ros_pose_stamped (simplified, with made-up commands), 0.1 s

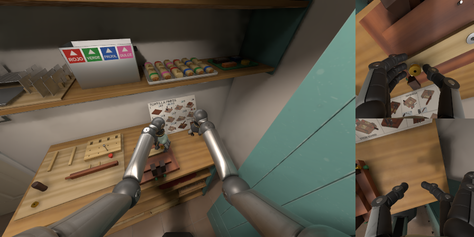R 701 -132 173, 30 -4 -95, 14 -99 8, 27, tips 0 -23 145, 23 101 130, 0 22 147, -23 101 131. L 630 110 111, 1 0 -100, 21 98 0, 34, tips 0 27 145, 23 -24 146, 0 -25 147, -23 -25 147. Base. Head 0 41. Camera 141 0 811, 75 0 -66, 0 -100 0
right_pose: {position: {x: 0.7006, y: -0.1324, z: 0.1733}, orientation: {x: 0.986, y: 0.074, z: 0.148, w: 0.031}}
right_gripper: {position: 0.0274}
right_thumb: {thumb_x: 0.0000, thumb_y: -0.0234, thumb_z: 0.1450}
right_index: {index_x: 0.0230, index_y: 0.1013, index_z: 0.1304}
right_middle: {middle_x: 0.0000, middle_y: 0.0217, middle_z: 0.1470}
right_ring: {ring_x: -0.0230, ring_y: 0.1010, ring_z: 0.1306}
left_pose: {position: {x: 0.6300, y: 0.1097, z: 0.1113}, orientation: {x: 0.107, y: 0.994, z: 0.000, w: 0.006}}
left_gripper: {position: 0.0337}
left_thumb: {thumb_x: 0.0000, thumb_y: 0.0266, thumb_z: 0.1451}
left_index: {index_x: 0.0230, index_y: -0.0240, index_z: 0.1463}
left_middle: {middle_x: 0.0000, middle_y: -0.0248, middle_z: 0.1465}
left_ring: {ring_x: -0.0230, ring_y: -0.0249, ring_z: 0.1471}
base: {forward: 0.0000, left: 0.0000, turn_left: 0.000}
head: {pan: -0.001, tilt: 0.717}

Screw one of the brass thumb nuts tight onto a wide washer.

right_pose: {position: {x: 0.7005, y: -0.1323, z: 0.1734}, orientation: {x: 0.986, y: 0.074, z: 0.149, w: 0.032}}
right_gripper: {position: 0.0272}
right_thumb: {thumb_x: 0.0000, thumb_y: -0.0236, thumb_z: 0.1449}
right_index: {index_x: 0.0230, index_y: 0.1031, index_z: 0.1286}
right_middle: {middle_x: 0.0000, middle_y: 0.0218, middle_z: 0.1469}
right_ring: {ring_x: -0.0230, ring_y: 0.1035, ring_z: 0.1282}
left_pose: {position: {x: 0.6308, y: 0.1060, z: 0.1111}, orientation: {x: -0.137, y: 0.991, z: -0.002, w: 0.006}}
left_gripper: {position: 0.0341}
left_thumb: {thumb_x: 0.0000, thumb_y: 0.0275, thumb_z: 0.1449}
left_index: {index_x: 0.0230, index_y: -0.0237, index_z: 0.1462}
left_middle: {middle_x: 0.0000, middle_y: -0.0249, middle_z: 0.1470}
left_ring: {ring_x: -0.0230, ring_y: -0.0242, ring_z: 0.1470}
base: {forward: -0.0002, left: -0.0001, turn_left: 0.000}
